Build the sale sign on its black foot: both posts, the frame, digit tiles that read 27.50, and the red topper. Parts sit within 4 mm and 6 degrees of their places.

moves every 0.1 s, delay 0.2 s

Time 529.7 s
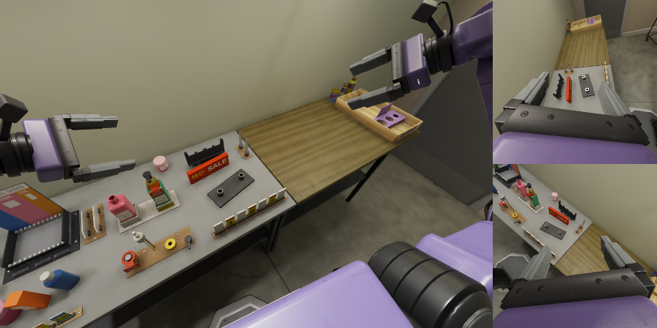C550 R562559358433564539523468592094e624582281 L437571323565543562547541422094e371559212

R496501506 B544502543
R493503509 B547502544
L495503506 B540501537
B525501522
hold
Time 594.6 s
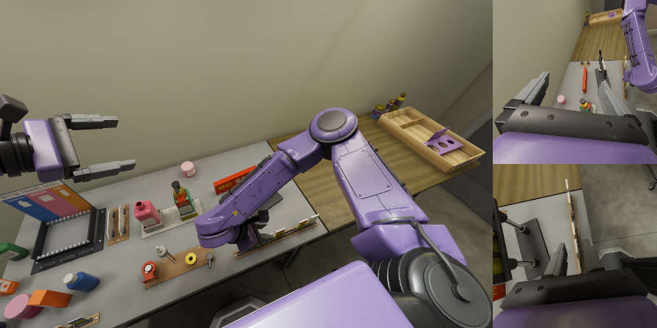C550 R516649305561575524537499407032e548571329 L437571322565544562547541422094e371559211

hold
R503506501
R506513502
R510522504
R513527505
R512526505
R510521503
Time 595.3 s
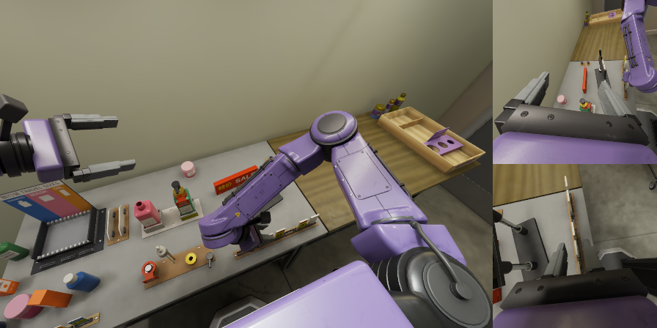C550 R519655306561575524537500407032e550575330 L437571322565544562547541422094e371559211

R506513502
hold
hold
hold
hold
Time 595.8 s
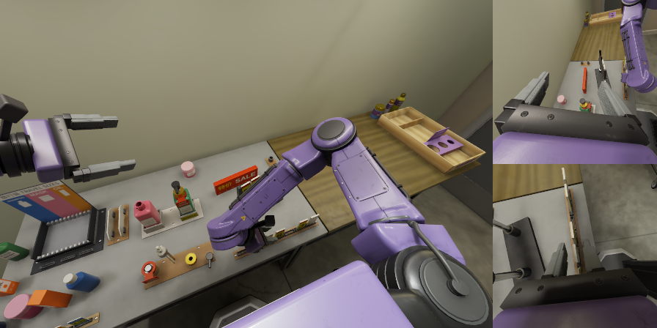C550 R521660307561575524537499407032e552578330 L437571322565544562547541422094e371559211

R500500500500500501468
hold
hold
hold
hold
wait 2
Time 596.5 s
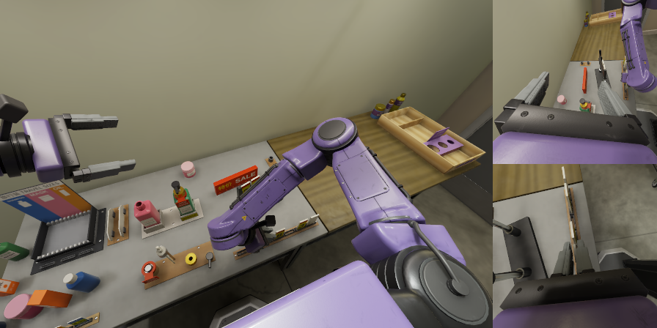C550 R521660307560576524537500407004e552578330 L437571322565544562547541422094e371559211

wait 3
R500489500
R500478500
R499464500
R498455501500499499500
R495449502500497499500
R491446504501495499500
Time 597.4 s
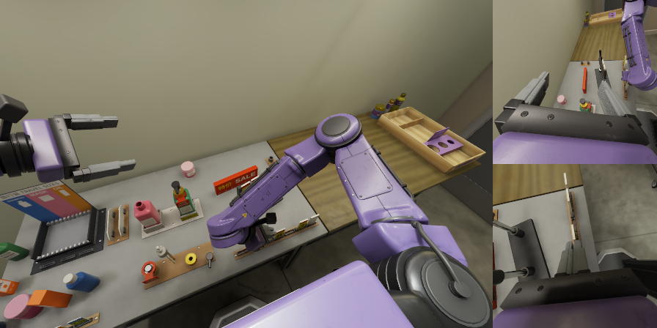C550 R521653307560576524537500407004e554572330 L437571322565544562547541422094e371559211

R484445506501491500500
R477445509500486500500
R469449512500481500500
R462454515500477499500
R458463517500475499500
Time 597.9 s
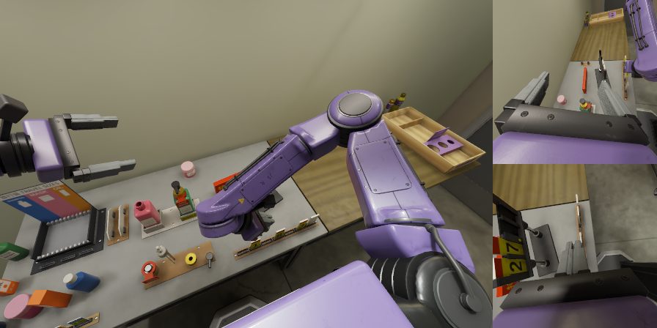C550 R514630310556576532550500413004e552556327 L437571322565544562547541422094e371559211

R456471518500474500500
R456478518500473500500
R459483518501473501500
R463486517501473501500
R466487516500473501500
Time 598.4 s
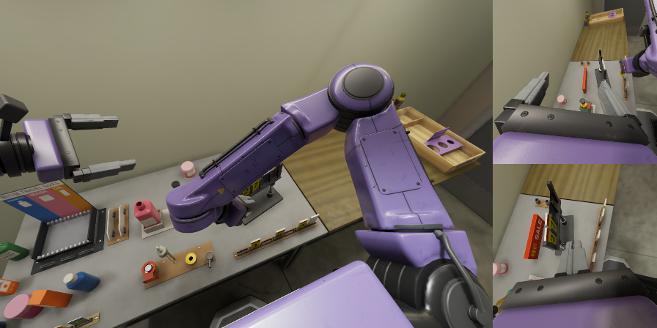C550 R499619316544576548574499433004e545545322 L438571322565544562547541422094e371559211

R470488516500473500500
R474489515500473500500
R478490515500473500500
R482491514500473501500
R485492514500473501500
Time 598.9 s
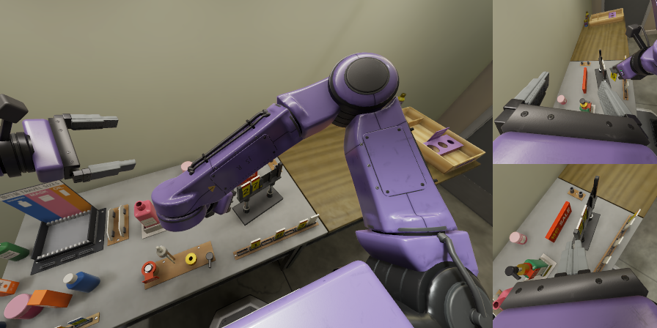C550 R487614322524576560593500463004e545541321 L437571322565543562547541422094e371559211

R487492514500473501500
R490493513500473500500
R492493512500473500500e532501501
R494494511500473500500
R496494511500473500500
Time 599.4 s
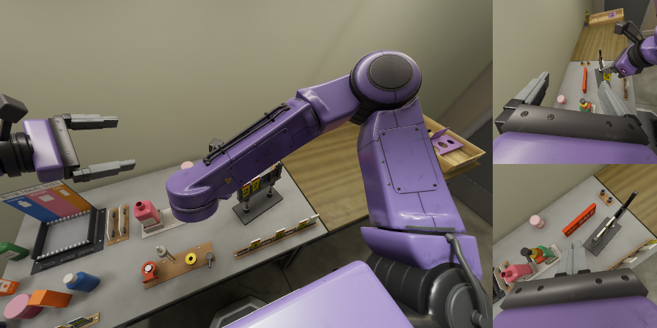C550 R481611328501576565600500499004e555542322 L437571322565543562547541422094e371559211

R498495511500473501500
R501495510500473501500
R503496510500473501500
R504496509501473500500
R505496509501473500500
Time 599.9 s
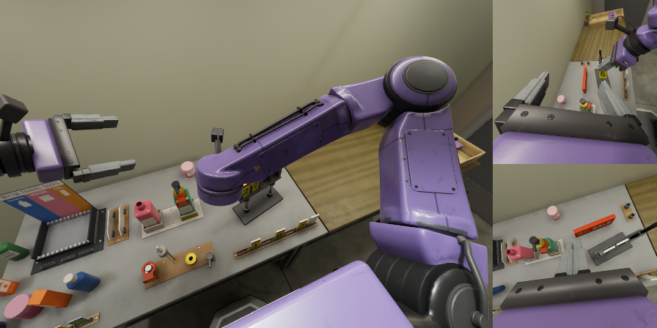C550 R480609332477576561594500535004e572545322 L437571322565543562547541422094e371559211

R507496509500473500500
R508497508500473500500
R510497508500474501500
R512497508500474501500
R513497508500473501500
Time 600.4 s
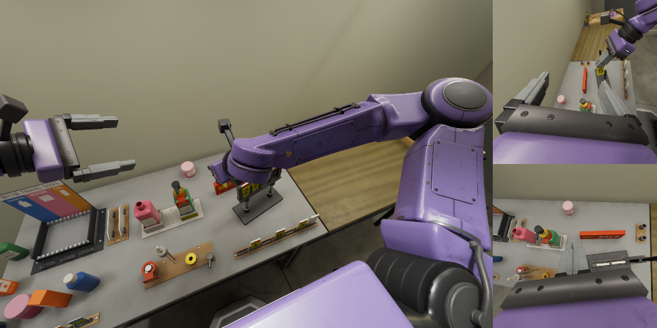C550 R483608336455576547572500569004e590553318 L437571322565543562547541422094e371559211

R515497508500473500500
R516498508500473500500
R517498507500473500500
R518499507500473500500
R519499506500473500500
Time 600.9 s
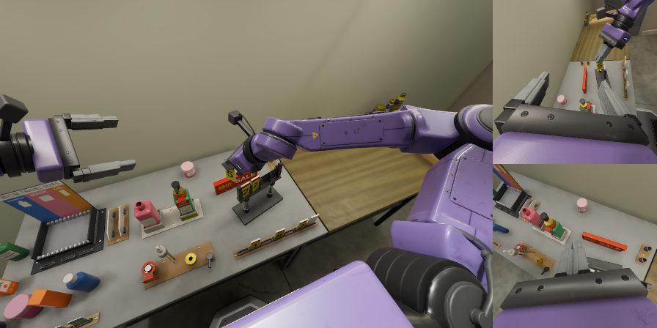C550 R488607339443576530546500589004e603560311 L437571322565543562547541422094e371559211

R520499506500473501500
R522499506500473501500
R523499506501473500500
R523499506501472500500
R524500506501472500500
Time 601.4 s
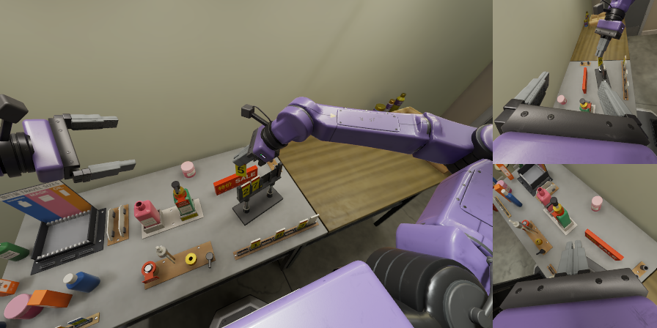C550 R496607341435576505509501600004e609565306 L437571322565544562547541422094e371559211

R524500506500472500500
R525501506500473500500
R525501506500473500500
R525502506500473500500
R524504506500473500500
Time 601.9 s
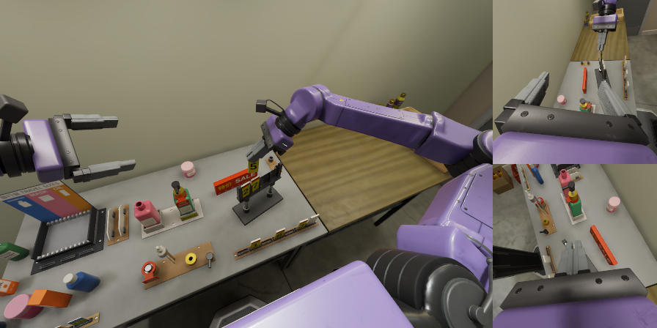C550 R505607344437576484476500597004e609566306 L437571322565544562547541422094e371559211

R522505506500475500500
R518507505500480500500
R513509503500486500500
hold
hold
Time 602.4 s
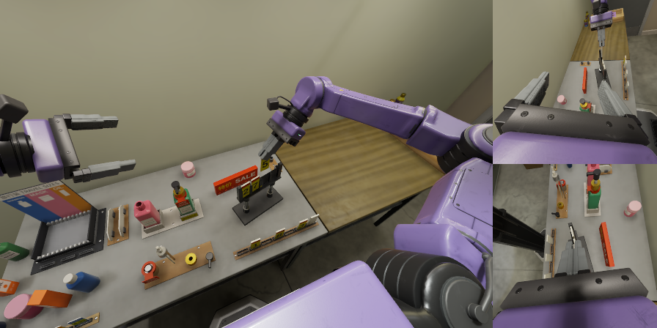C550 R514609346445576465446500584004e606565309 L437571322565544562547541422094e371559211

hold
hold
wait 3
R501501500
R501504500
R500506500
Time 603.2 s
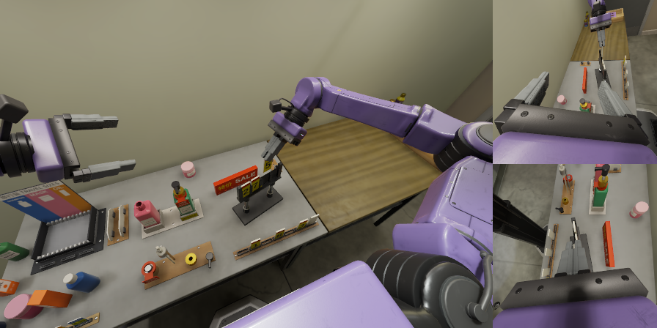C550 R515610346447576462442500582004e605565310 L437571322565544562547541422094e371559211

R500508500
R500508500
R500508500
R500507500
R500507500
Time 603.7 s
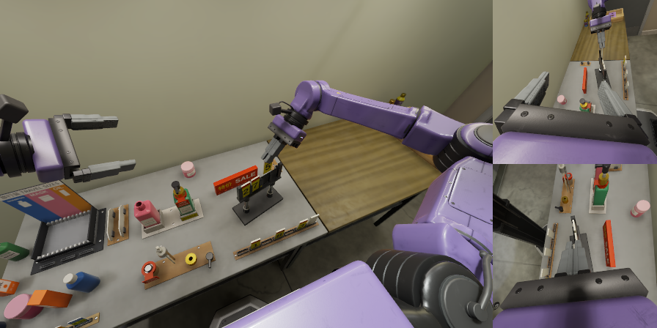C550 R515613346447576462442500582004e605566310 L437571322565544562547541422094e371559211

R500508500
R500508500
R500508499
R500508500
R500508500
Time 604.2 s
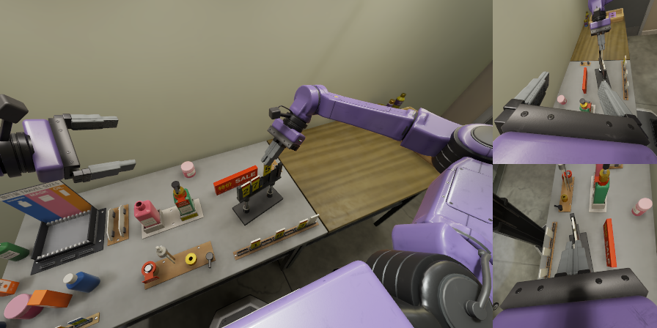C550 R515616346447576462442501582004e605567310 L437571322565544562547541422094e371559211

R500508500
R500508500
R500508500
R500508500
R500507500
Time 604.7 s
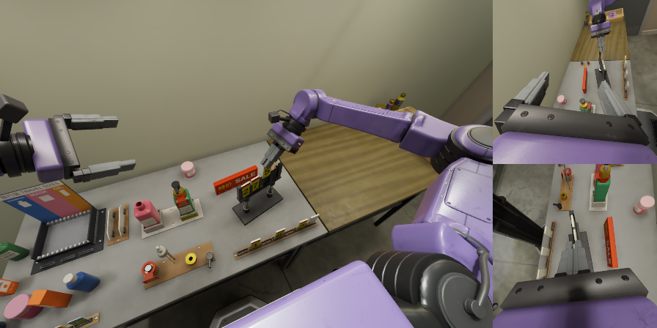C550 R515620346447576462442500582004e605567310 L437571322565544562547541422094e371559211

R500507500
R500507500
R500508500
R500508500
R500508500
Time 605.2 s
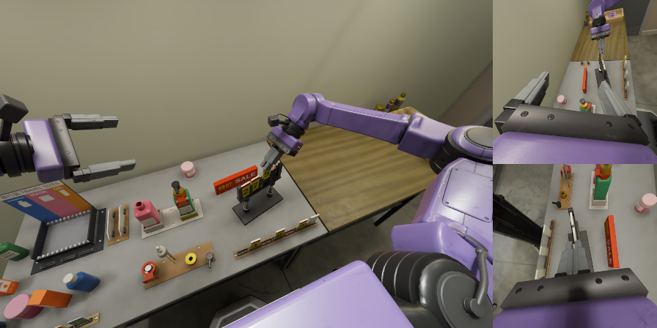C550 R515622346447576462442500582004e605568311 L437571322565544562547541422094e371559211

R500508500
R500508499
R500508499
R500508499
R500508500
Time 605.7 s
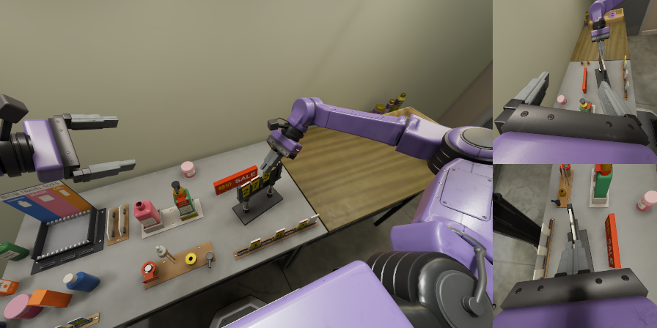C550 R515626346447576462442500582004e605569311 L437571322565544562547541422094e371559211

R500508500
R500508500
R500508500
R500507500
R500505500
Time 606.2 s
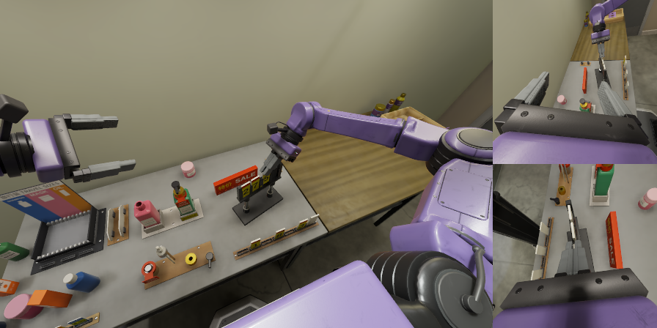C550 R515629346447576462442500582004e604569311 L437571322565544562547541422094e371559211

hold
hold
R500502500500500500528
hold
hold
hold
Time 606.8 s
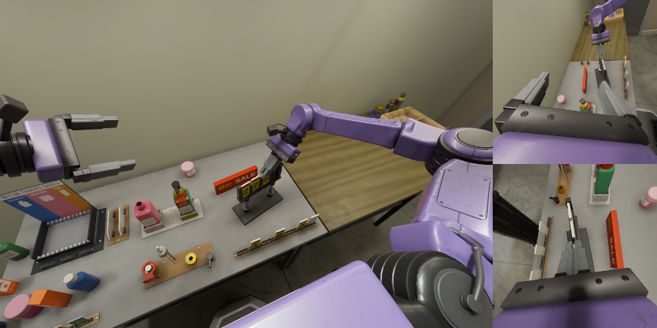C550 R515630346447576462442500582017e604570312 L437571322565543562547541422094e371559211

hold
hold
hold
hold
hold
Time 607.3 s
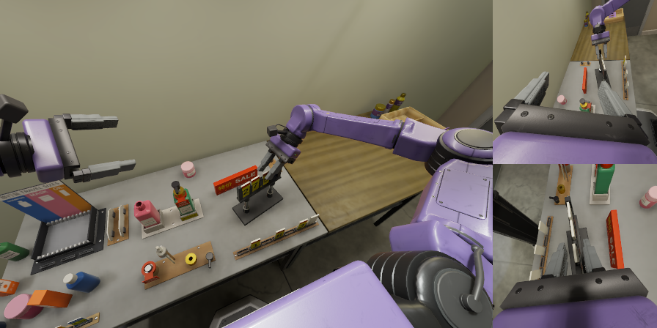C550 R515630346447576462442500582032e604570311 L437571322565544562547541422094e371559211

hold
hold
hold
R500490500
R502481499
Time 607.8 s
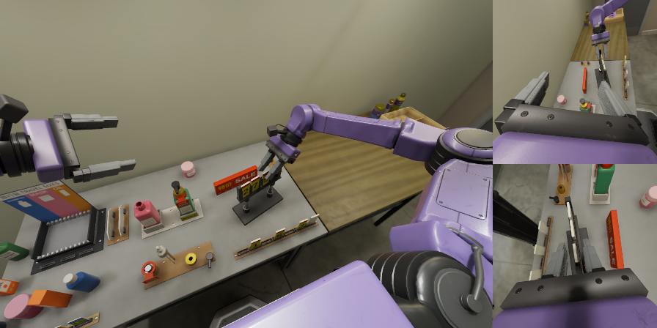C550 R515630346447576462442500582032e604570311 L437571322565544562547541422094e371559211

R512476494500501500500
R525479488500503500500
R539489482500505500500
R549501478500507500500
R556511475500508500500
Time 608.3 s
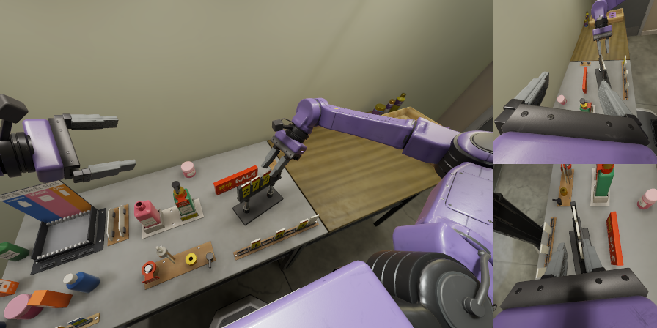C550 R521623344446576464444500583032e611570305 L438571322566543562547541422094e371559211

R559517473500508500500
R560522472499508500500
R560525471499508500500
R560530472499508500500e520521434
R558535473499508500500e514515439
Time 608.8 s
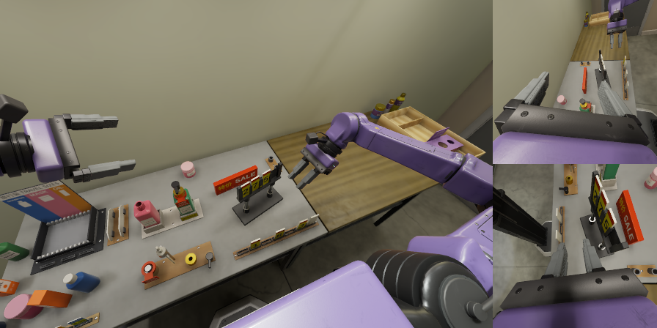C550 R543629334442576470454500589032e624580282 L437571322566543562547541422094e371559211

R551541476499507500500
R542545481500505499500
R528541488500503499500
R515533493
R506520497
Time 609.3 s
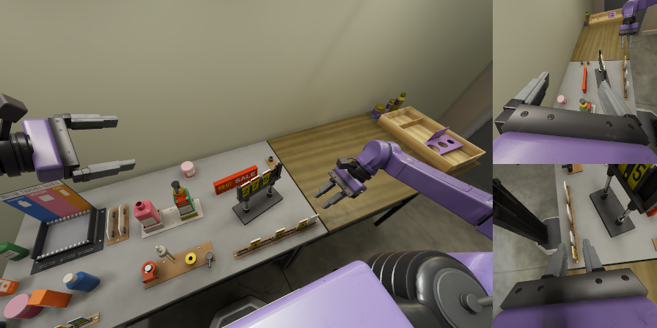C550 R562644325439575475462500593032e628584264 L437571322565544562547541422094e371559211

R502510499
hold
hold
hold
R500500500
hold
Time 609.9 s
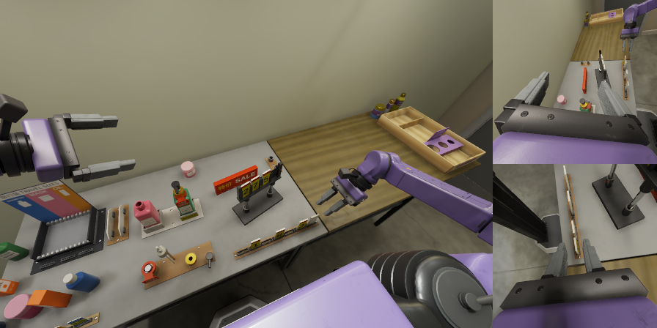C550 R564649324440576475462500593032e628584263 L437571322565544562547541422094e371559211

hold
R497507499
R494514497
R490522495
R488527494
R489526495
R491521496
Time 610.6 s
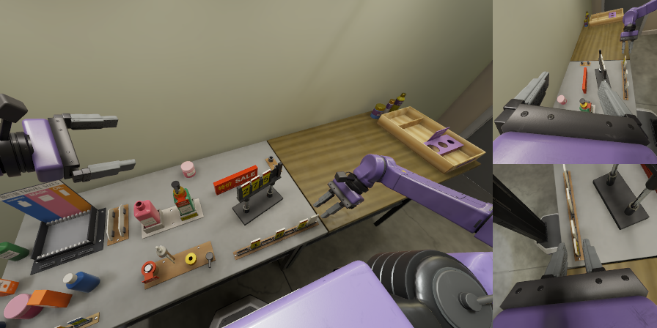C550 R561655323440576475462500593032e628585265 L437571322565544562547541422094e371559211

R495513497
hold
hold
hold
hold
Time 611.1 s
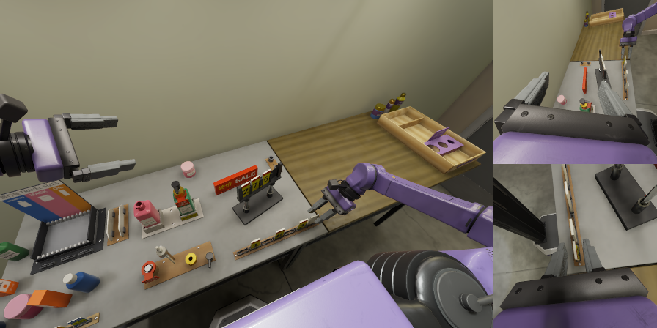C550 R559660322440576475462500593032e627585267 L437571322565544562547541422094e371559211

R500500500500500500468
hold
hold
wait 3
R500490500
R500478501500501500500
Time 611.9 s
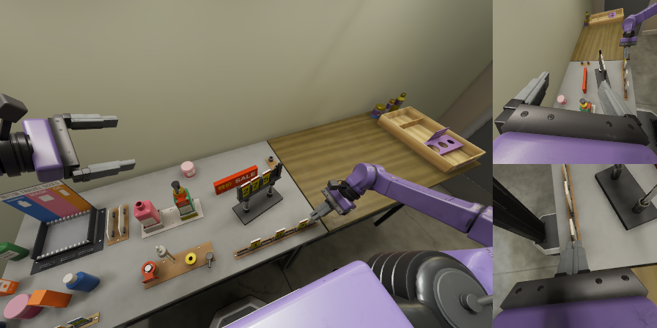C550 R559660322440576475462500593004e627585267 L437571322565544562547541422094e371559211

R498467506500506500500
R497462512500512500500
R496463518500519501500
R496466522500523501500
R495471525500526501500
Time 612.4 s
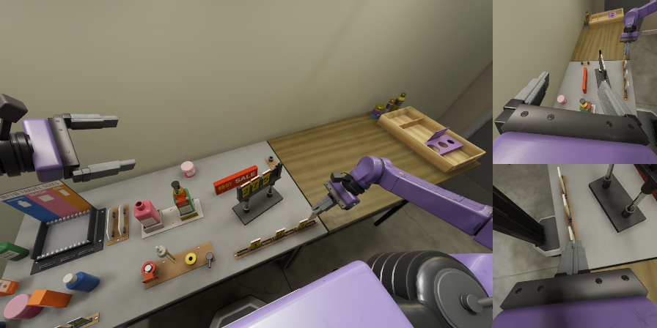C550 R558649325438576482472500596004e628586262 L437571322565543562547541422094e371559211

R495474526500527500500
R495476527500527500500
R496477527500527500500
R496478527500527500500
R497479527500527500500e499503497
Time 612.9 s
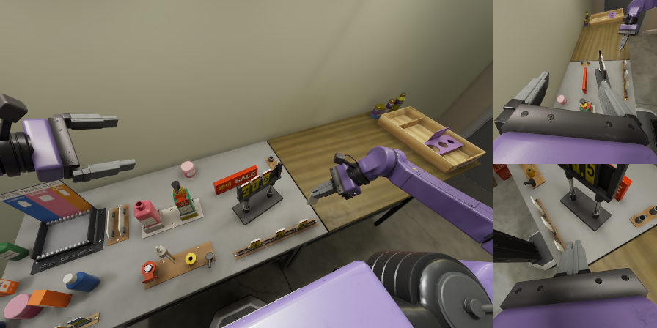C550 R556639335435576504507500600004e627589257 L437571322565544562547541422094e371559211

R497480526500527501500e499502498
R497480526500527501500
R497481525500527501500
R496481524500527500500
R496481523501527500500
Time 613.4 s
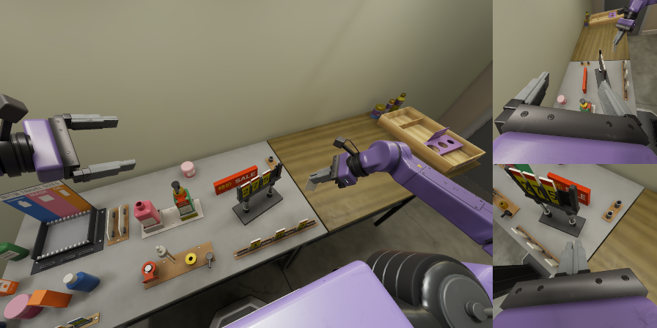C550 R555631346441576527542501591004e627590256 L437571322565544562547541422094e371559211

R496481522501527500500
R496482522501527500500
R496483520500527500500
R495483520500527500500
R495483518500527500500
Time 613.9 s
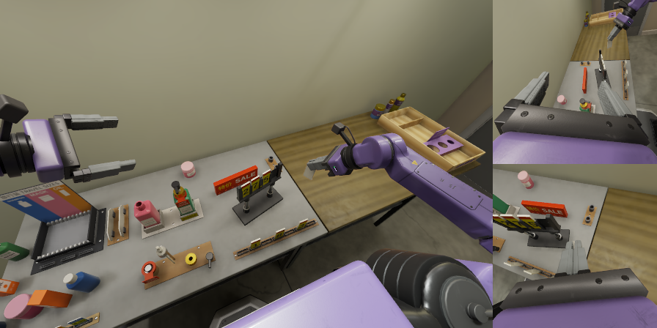C550 R553624355456576548574500567004e627589261 L437571322565544562547541422094e371559211

R494483517500528501500
R494484516500528501500
R493485514500528500500
R493485513500527500500
R492486511500527500500
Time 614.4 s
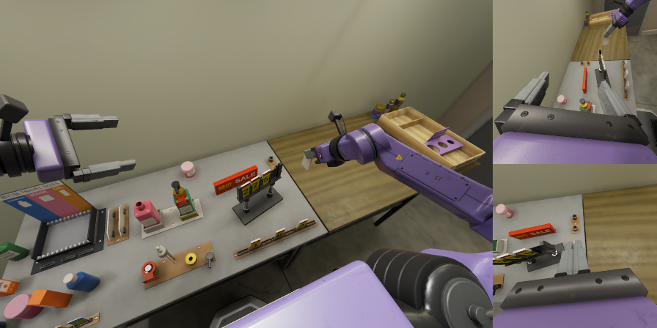C550 R551617361477576561593500536004e627585271 L437571322565544562547541422094e371559211

R491486510501527500500
R490487508501527500500
R489488506500527500500
R488489504500527500500
R487489502500527500500
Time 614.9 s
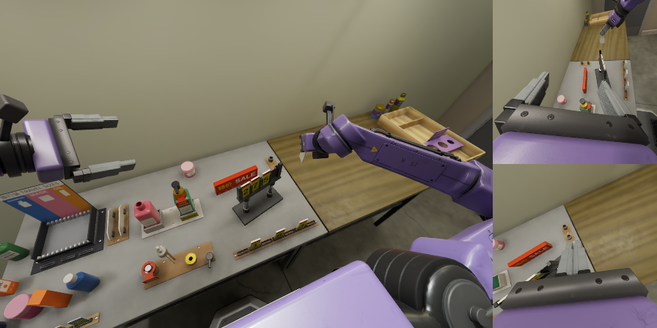C550 R548612365500576565600500500004e622577287 L437571322565544562547541422094e371559211

R485490500500527500500
R484491498500527500500
R482492495500527500500
R481493492500527500500
R479494489500527499500e457475536
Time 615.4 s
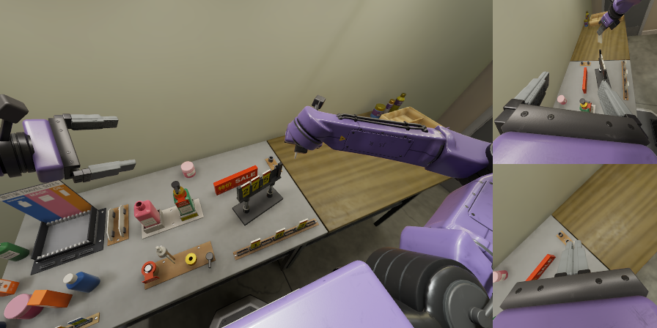C550 R542609365521576562595500468004e611566304 L437571322565544562547541422094e371559211

R477496486500527499500e453478534
R476497484500527500500
R474499483500526500500
R475501482500526500500
R476504482500524500500
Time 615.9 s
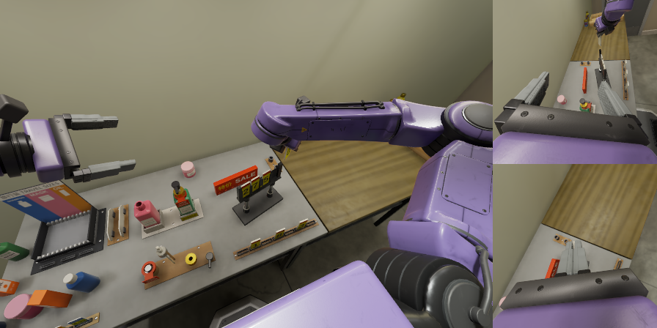C550 R533607359544576549575500433004e593557317 L437571322565544562547541422094e371559211

R481507486500519500500
R487510490500513500500
R493509494
hold
hold
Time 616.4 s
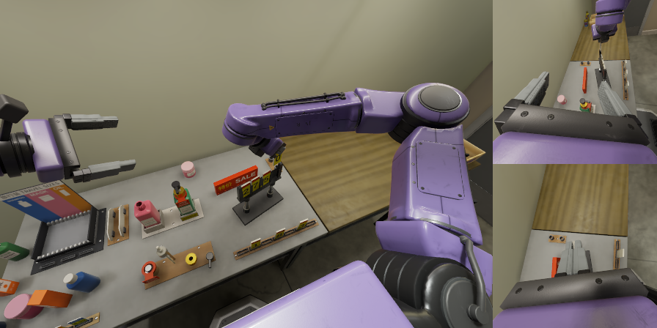C550 R527610354553575539559500419004e580554323 L438571322565544562547541422094e371559211

hold
hold
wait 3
R500501500
R500503500
R500506500
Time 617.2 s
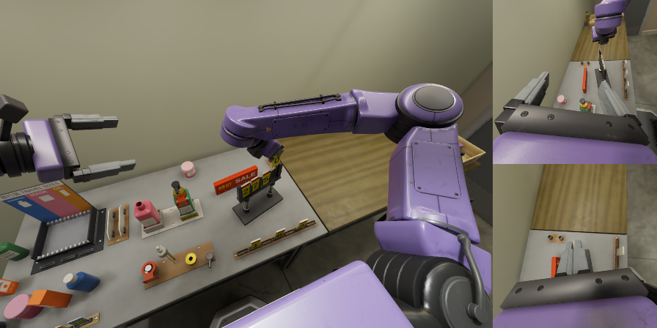C550 R526611354553576538558500419004e579555323 L437571322565544562547541422094e371559211

R500507500
R500508500
R501508500
R501508500
R501508500
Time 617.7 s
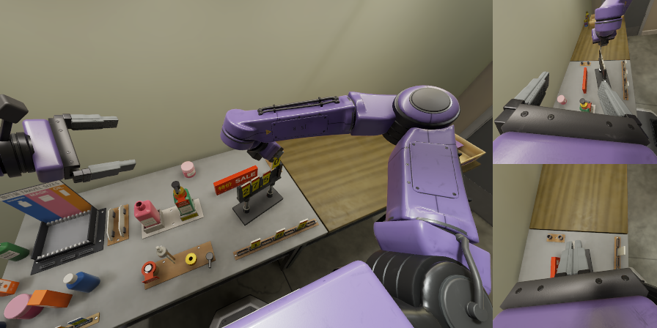C550 R526613354553575538558500419004e579556324 L437571322565544562547541422094e371559211

R500508500
R500508500
R500507501
R500507501
R500508500
